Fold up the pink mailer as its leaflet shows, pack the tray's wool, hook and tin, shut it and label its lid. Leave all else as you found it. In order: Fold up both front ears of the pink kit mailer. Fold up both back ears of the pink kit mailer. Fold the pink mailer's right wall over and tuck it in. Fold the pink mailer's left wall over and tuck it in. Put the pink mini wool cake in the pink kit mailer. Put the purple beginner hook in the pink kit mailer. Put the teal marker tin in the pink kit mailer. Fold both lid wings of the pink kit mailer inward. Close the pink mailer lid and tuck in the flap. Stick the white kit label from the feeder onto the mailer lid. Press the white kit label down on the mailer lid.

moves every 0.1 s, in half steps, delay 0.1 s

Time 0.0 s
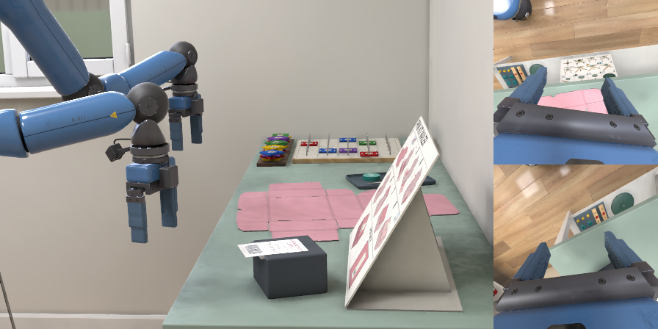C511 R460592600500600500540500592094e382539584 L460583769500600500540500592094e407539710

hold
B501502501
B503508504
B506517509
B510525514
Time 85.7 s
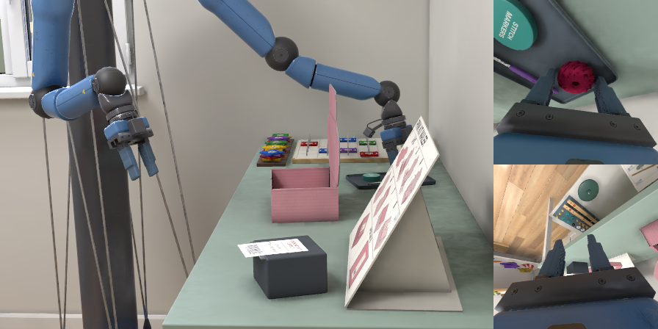C511 R442587697535588468568500573040e370550775 L610616814522595478571500570067e524530831

hold
L500500500500500500497
hold
L500498500500500500497
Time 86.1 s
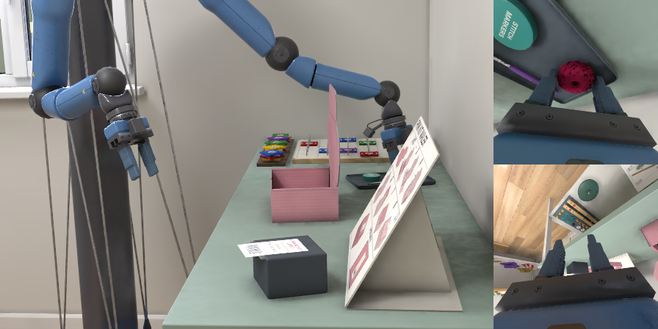C511 R442587697535588468568500573040e370550775 L610616814522595478571500570061e524529831

hold
L500500500500500500497
hold
L499500501500500500497
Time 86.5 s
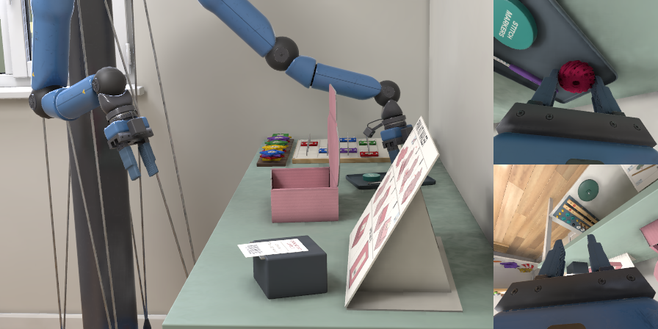C511 R442587697535588468568500573040e370550775 L610616814522595478571500570056e524529831

hold
L500500500
L500500500500500500497
hold
L500496500
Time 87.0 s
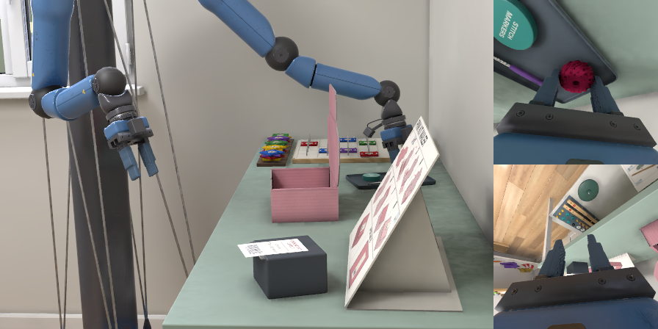C511 R442587697535588468568500573040e370550775 L610616814522595478571500570053e524529831

L500474500500500500497
L496452499
L475442494
L448442489500498500497
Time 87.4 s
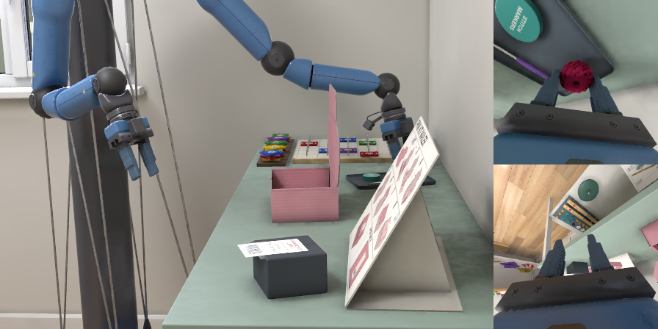C511 R442587697534588468568500573040e370550775 L608607813522595478571500570051e517535831

L420454483
L400468480
L387476478500498500497
L380478477
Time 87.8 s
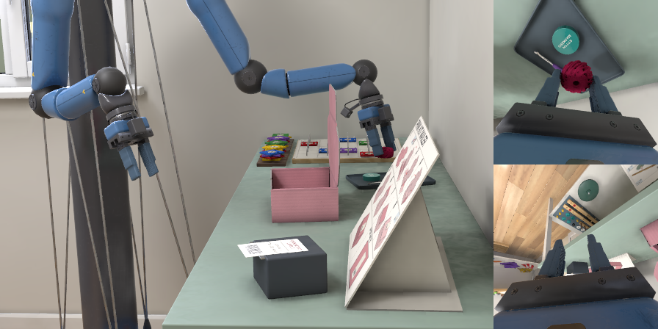C511 R442587697534588468568500573040e370550775 L588599809523595478570499571049e495548830

L377482477499498501500
L377484477
L377482477500498503497
L377482477
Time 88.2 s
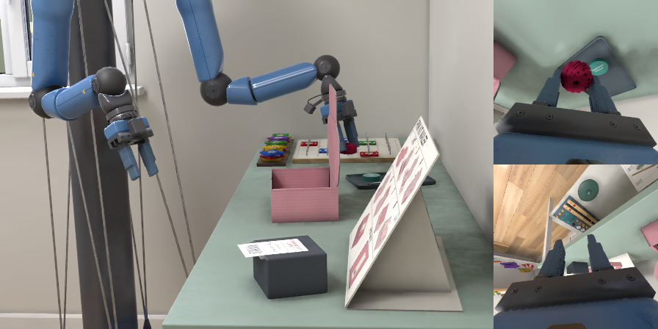C511 R442587697535588468568500573040e370550775 L561594804523595479569500572048e471554832

L380482468500498500500
L388480456500496500500
L409476432499494501497
L436472406499494501500
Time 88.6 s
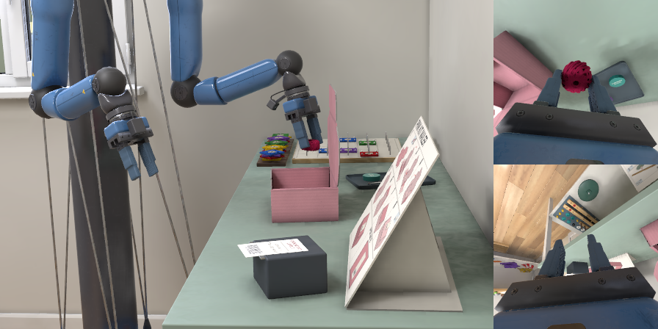C511 R442587697535588468568500573040e370550775 L538590795524595480567499575046e453554837

L466474388499492501500
L491476378499490501500
L499480373499490501500
L499484373499490501497
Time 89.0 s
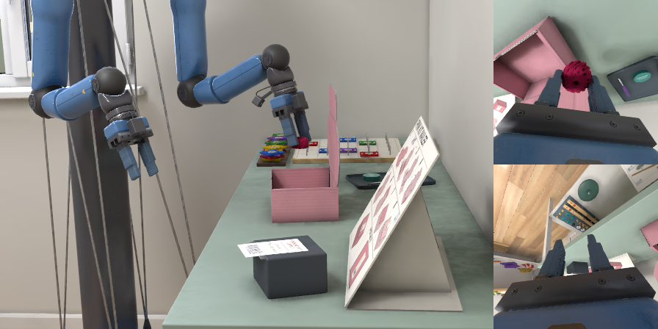C511 R442587697534588468568500573040e370550775 L534584769525595481561499579045e463554832

L499492373499490501500
L501498374499490501500
L508510378500490500500
L517526383500490500500
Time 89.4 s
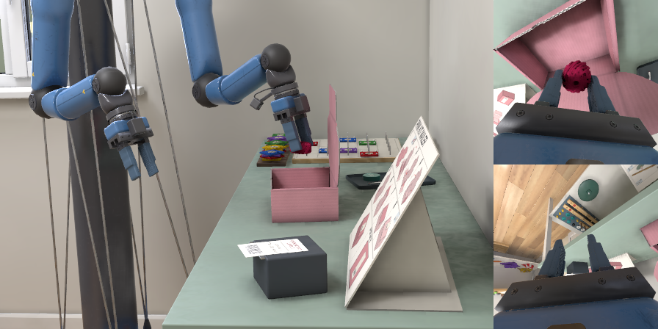C511 R442587697535588468568500573040e370550775 L534584742526595484554499584044e475551814

L528548403499492501500
L534568428497496500500
L523582461497498500500
L510586487
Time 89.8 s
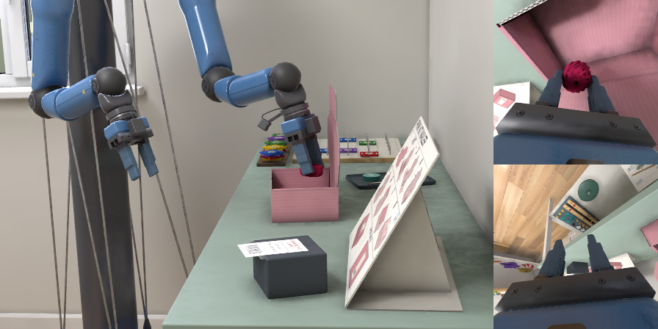C511 R442587697534588468568500573040e370550775 L540598726526595485551500586044e481546802

L503578500
L500564503
L500552500
L500542500500500500529
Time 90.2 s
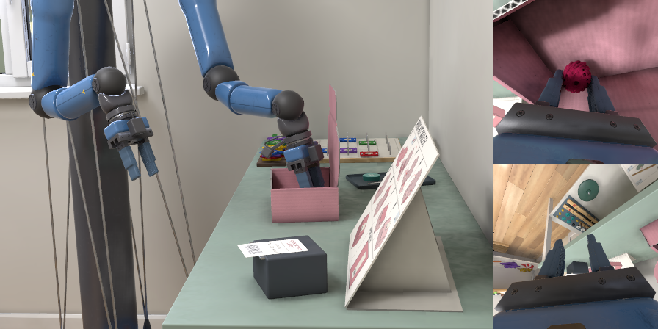C511 R442587697535588468568500573040e370550775 L540613725526595484551500586044e482546801

L500524500
hold
hold
hold
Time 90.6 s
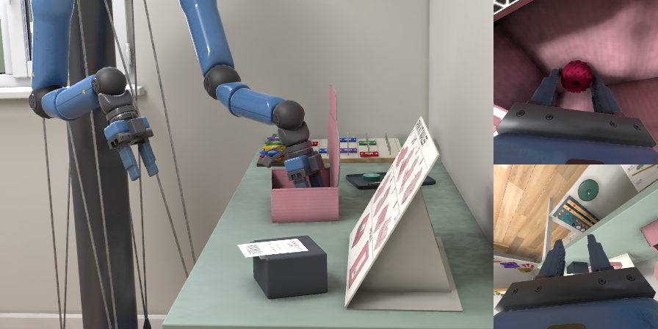C511 R442587697535588468568500573040e370550775 L540616725526595484551500586071e482546801

hold
hold
hold
L500476500
L500450500
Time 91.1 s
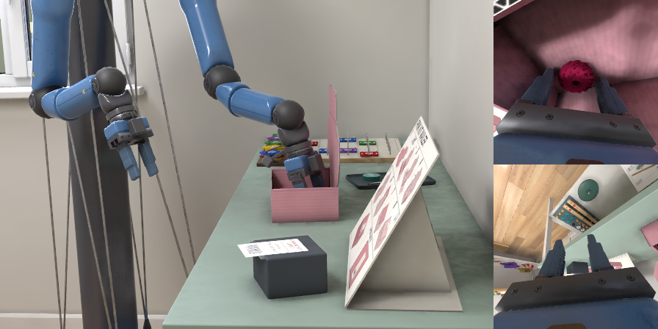C511 R442587697535588468568500573040e370550775 L540614725526595484551500586073e482546801

L499428501
L498416507500500500497
L497416537500496500500
L492428572501492501500
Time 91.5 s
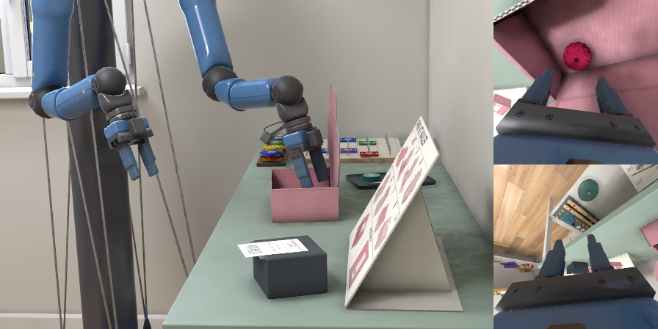C511 R442587697535588468568500573040e370550775 L540597729527595484550501587073e480547805

L488448600501488501500
L490466616501486501500
L492476624503486503500
L499480623503484503497
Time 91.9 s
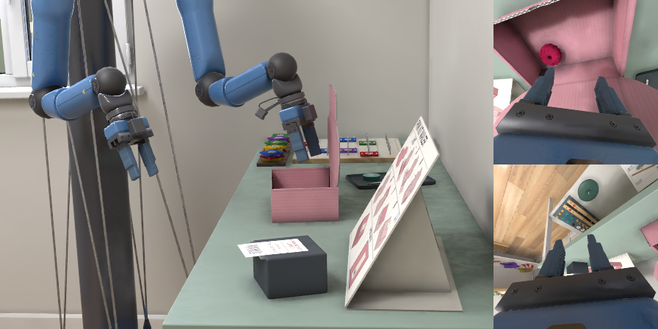C511 R442587697535588468568500573040e370550775 L538587752527595487542501591070e473552820

L511482623503482503500
L523486622503480503497
L536490618501478504500
L548494615501476504497
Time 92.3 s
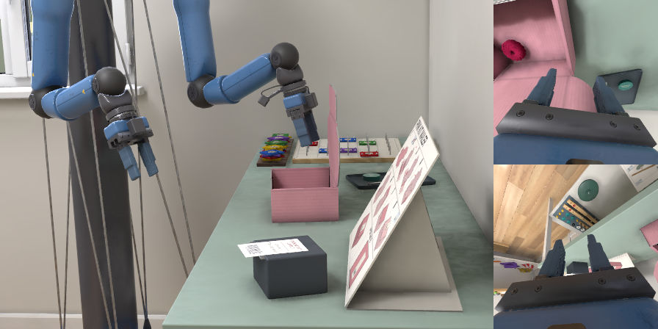C511 R442587697535588468568500573040e370550775 L542584779526596491528502596064e467554829

L565500604503476503500
L582506590503474503497
L601514570501474504500
L614522549501474504497
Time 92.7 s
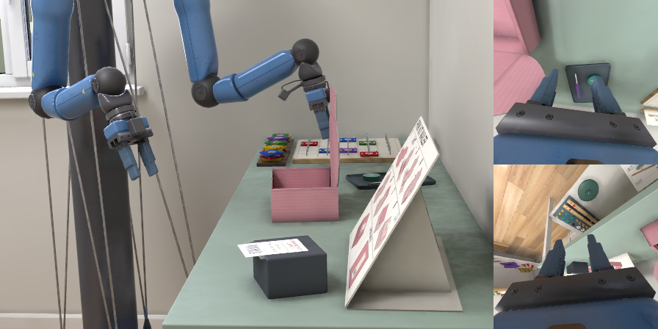C511 R442587697535588468568500573040e370550775 L559585798524597496510502600058e475553828

L620526526503476503500
L620530509503478503497
L620532492501480501500
L616534479501482501497
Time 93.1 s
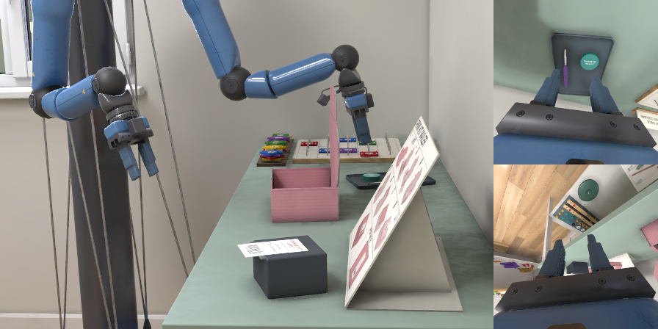C511 R442587697535588468568500573040e370550775 L585591800521598501493501600052e497546823

L602538476501486501500
L584542477500488500497
L553550485
L521552493500498497497
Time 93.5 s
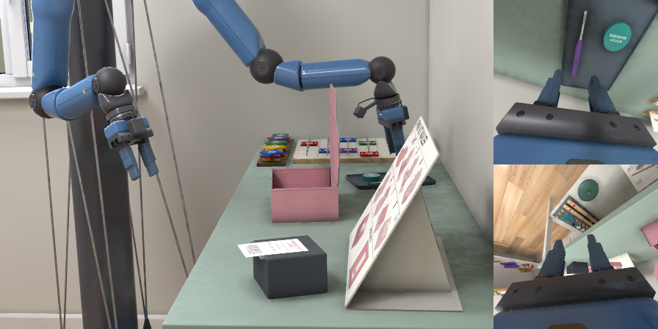C511 R442587697535588468568500573040e370550775 L603601796520598503484500599046e515535817

L504536499
L500514500500500500497
L500500500
L500498500499500499497
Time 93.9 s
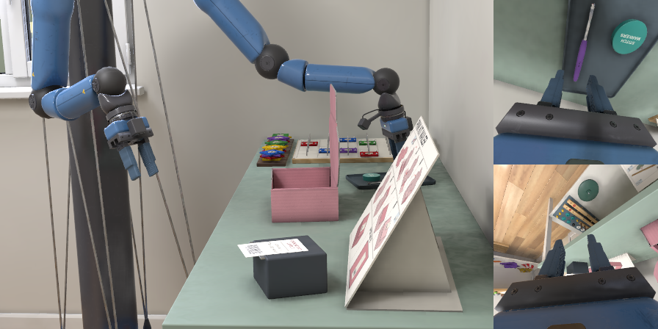C511 R442587697535588468568500573040e370550775 L604606796520598503484500599040e517534817

hold
L500500500500500500497
hold
L500500500500500500497
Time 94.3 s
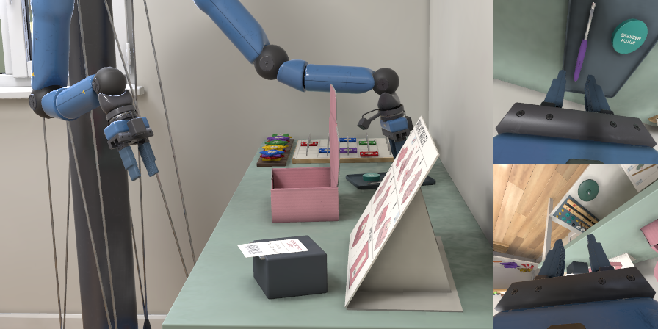C511 R442587697535588468568500573040e370550775 L604606796521598503484500599034e516534817

hold
L500500500500500500497
hold
L500500500500500500497
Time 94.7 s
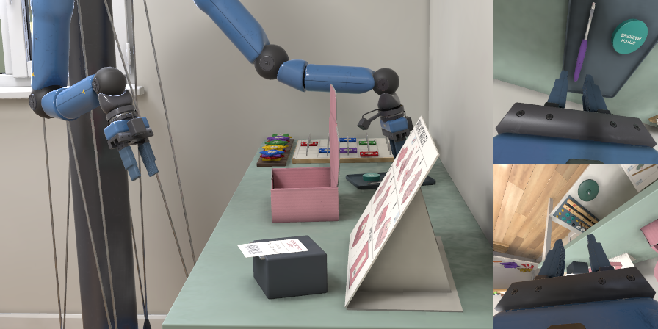C511 R442587697535588468568500573040e370550775 L604606796521598503484500599028e516534817

hold
L499500501500500500495
L500512503
L500528506
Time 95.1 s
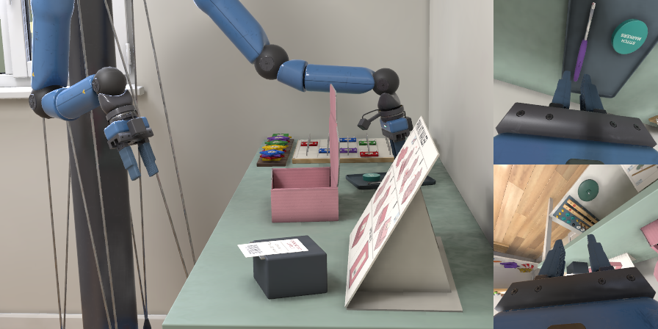C511 R442587697535588468568500573040e370550775 L604607796521598503484500599020e517534817

L501536507
L501538504
L500538503
L499534501
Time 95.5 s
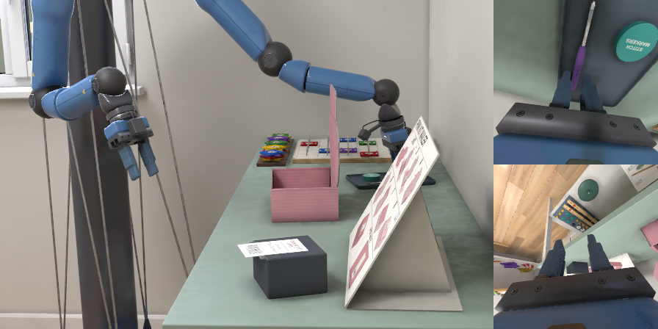C511 R442587697535588468568500573040e370550775 L604615797520598503484500599020e520531816

L500520500
hold
hold
L499500499500500500494
hold
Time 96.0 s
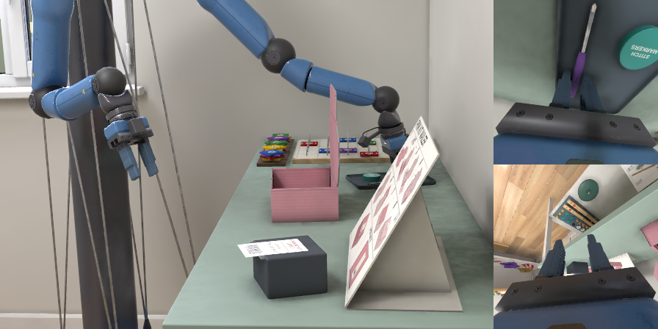C511 R442587697535588468568500573040e370550775 L604618797521598503484500599020e521530816

hold
hold
hold
L500500500500500500495
hold
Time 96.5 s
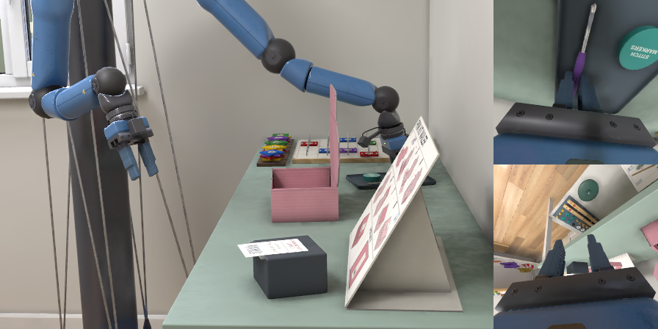C511 R442587697535588468568500573040e370550775 L604618797520598503484500599012e521530816

L500500500500500500496
hold
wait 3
L500476500
L496450501500502500500
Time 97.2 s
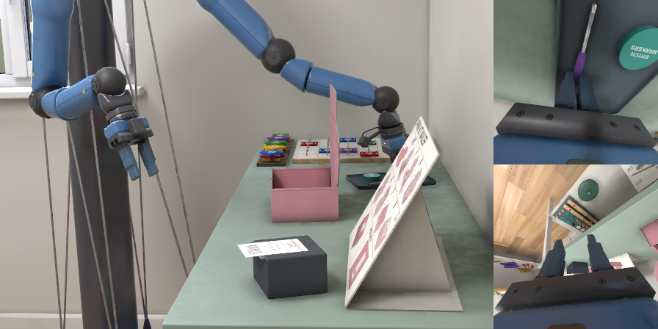C511 R442587697535588468568500573040e370550775 L604616797520598503484500599011e520531816

L477442505500514500500
L452448508500530500500
L423462513500548500500
L405474514500560500500
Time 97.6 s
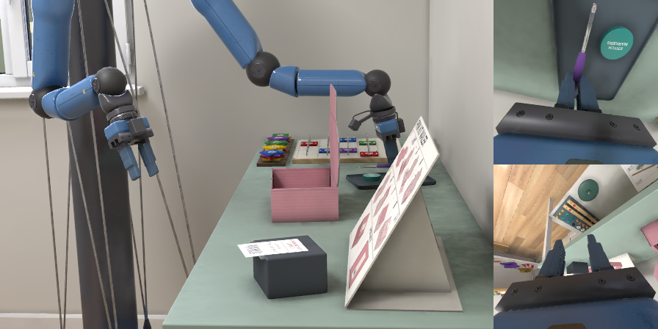C511 R442587697535588468568500573040e370550775 L594605798521598499506500600011e505542821

L397482511500566500500
L398482507501568501500
L397484503501568501500
L397484497500568503500
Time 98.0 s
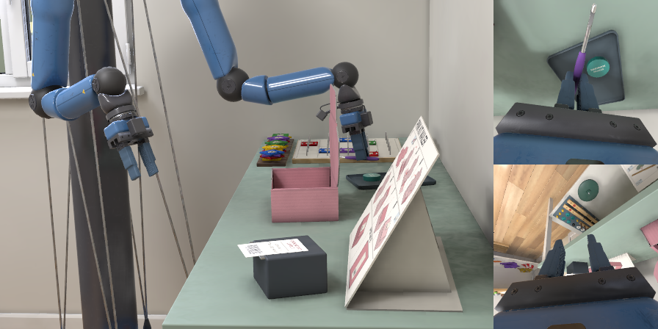C511 R442587697535588468568500573040e370550775 L572601800518598489553500585011e484551827

L397482488499568501500
L397482483500566500500
L396482470501566501500
L399484456501566501500
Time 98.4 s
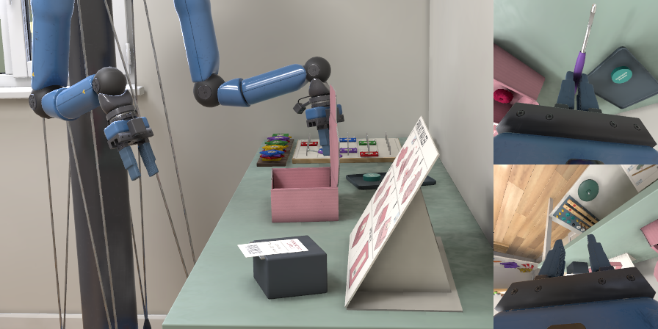C511 R442587697535588468568500573040e370550775 L549596796511598482587499548011e468554831

L415486429499556501500
L434490403499542501500
L452492387499530501500
L467496379499522501500
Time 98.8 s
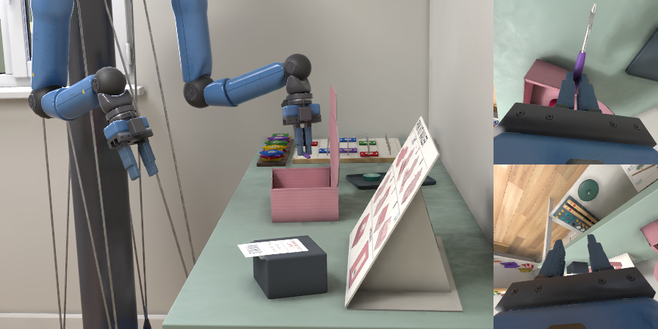C511 R442587697535588468568500573040e370550775 L534594777504598480599499517011e466554831

L475496377499516501500
L475496377499514501500
L475494377500514500500
L478498379500514500500
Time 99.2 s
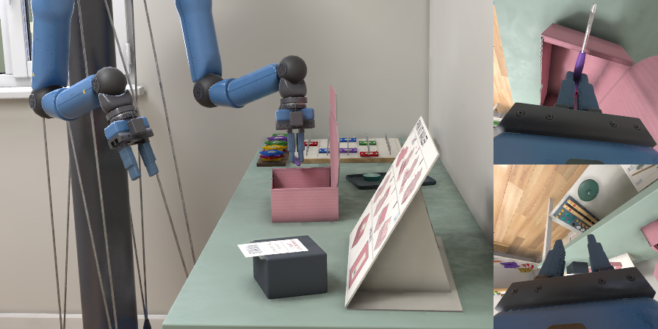C511 R442587697534588468568500573040e370550775 L529593751501598480600500505011e474552820

L479518395499512501500
L484542418497508500500
L492564452497504500500
L497576483
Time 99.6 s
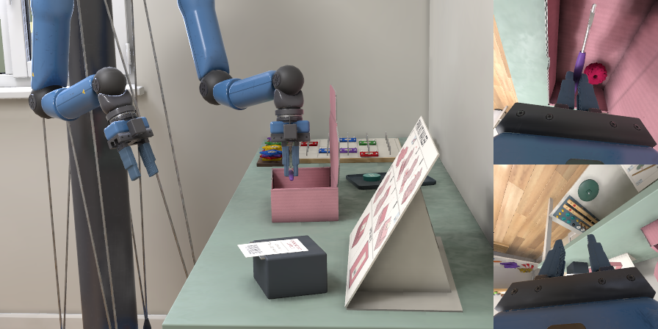C511 R442587697535588468568500573040e370550775 L525602733500598480600500498011e479549810

L500574497
L500562500
L500548500
L500538500500500500514
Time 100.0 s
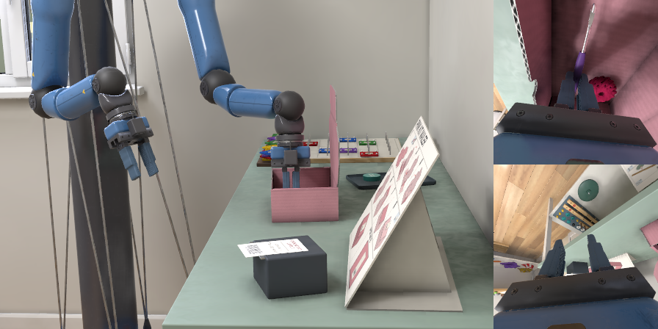C511 R442587697535588468568500573040e370550775 L525616733499598479600500499011e479549809

L500520500
hold
hold
L500500500
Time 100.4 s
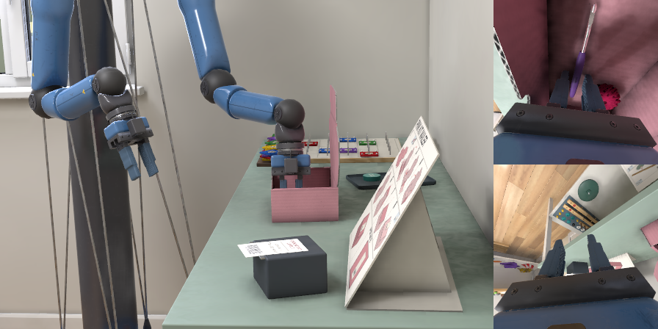C511 R442587697535588468568500573040e370550775 L525618733499598479600500498025e479549809

hold
hold
L500476500
L500450500
L500430500
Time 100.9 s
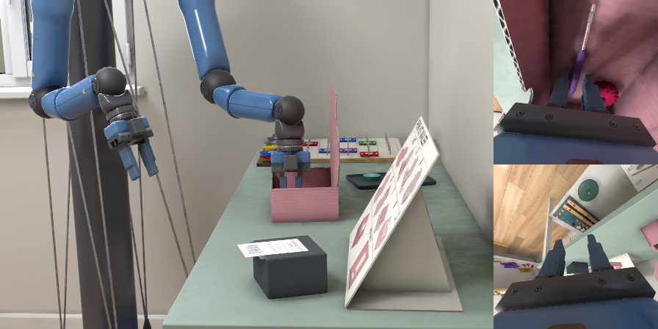C511 R442587697535588468568500573040e370550775 L525613733499598479600500499025e479549810

L500418506
L504410527500496500500
L508412554501490501505
L513434585503482500500
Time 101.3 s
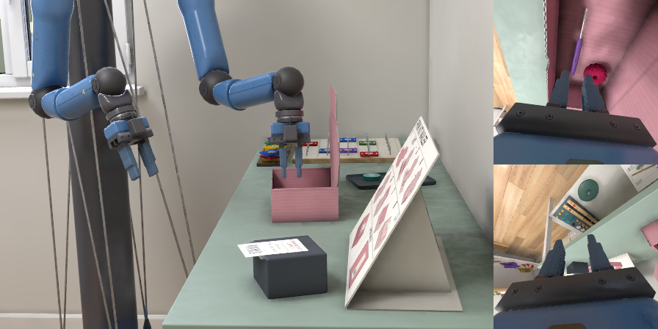C511 R442587697535588468568500573040e370550775 L526594738500598479600500502025e478550813

L518458608503476500509
L525472618501474501500
L532478619501472501513
L539482615501470499500
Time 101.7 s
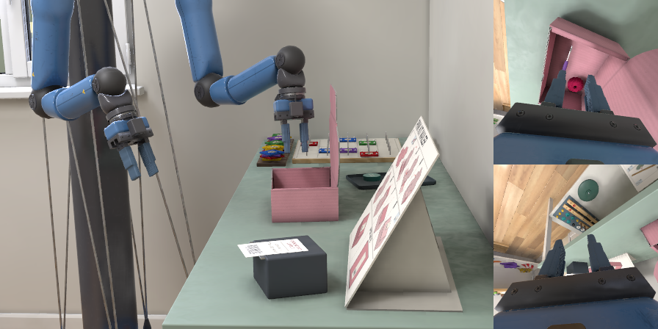C511 R442587697535588468568500573040e370550775 L532586763504598480598500521038e472553824

L548486613500468497505
L556492610500466497500
L562496607500464497505
L572504600503462500500
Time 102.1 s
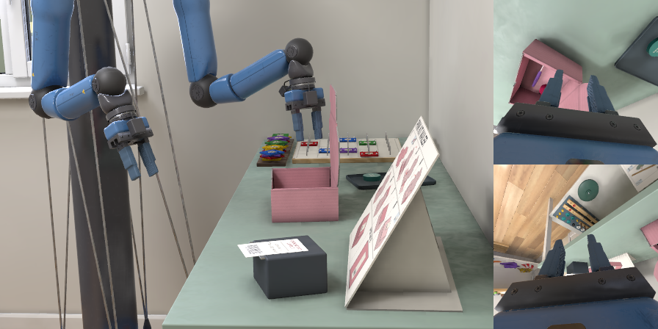C511 R442587697535588468568500573040e370550775 L543584787511598481589499545048e469554830

L582512593506460503506
L592520584506460506500
L598526572506460509505
L605536557506460506500
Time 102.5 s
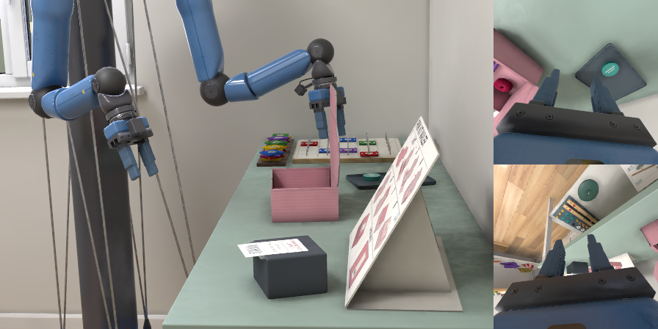C511 R442587697535588468568500573040e370550775 L562587805511599487572501569059e481552829

L607544541504462501503
L596550527503468500500
L579554515503474500500
L547558508
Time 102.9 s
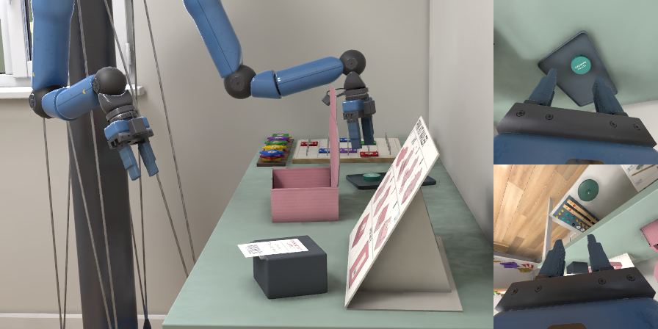C511 R442587697535588468568500573040e370550775 L583598811511599492554501584062e497547828

L520556503501494499500
L504536501
hold
hold
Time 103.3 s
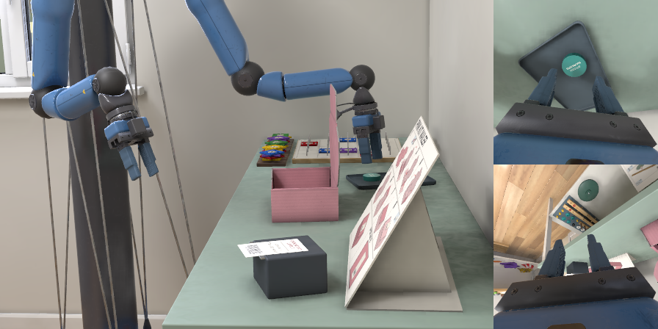C511 R442587697535588468568500573040e370550775 L585606811512599493551500586062e499546828

L500500500
L500504500
L499518496
L499532493
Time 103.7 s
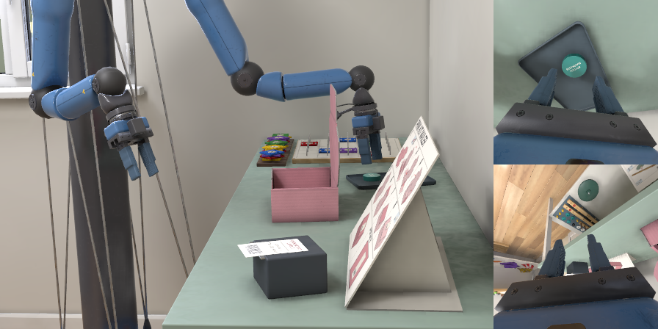C511 R442587697535588468568500573040e370550775 L585607811512599493551500586062e499546828

L500538494
L500538497
L499536499
L500530500
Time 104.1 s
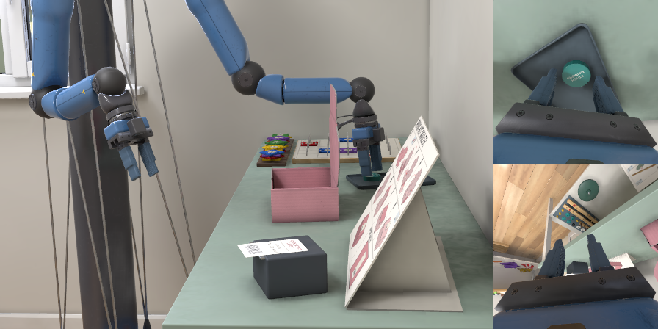C511 R442587697535588468568500573040e370550775 L585616810512599493551500586062e500545827

L500518500
hold
hold
L499500501500500500496
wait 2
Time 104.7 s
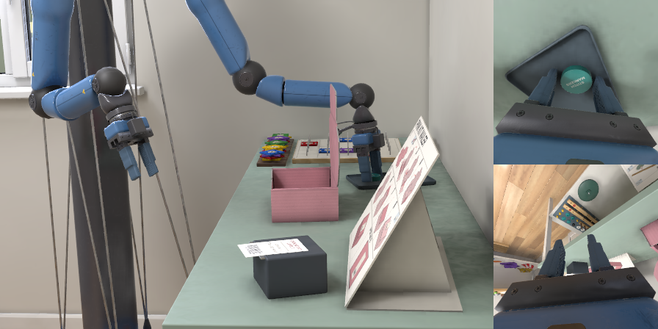C511 R442587697535588468568500573040e370550775 L585618810512599493551500586062e500545827

hold
L500500500500500500496
hold
L500500500500500500496
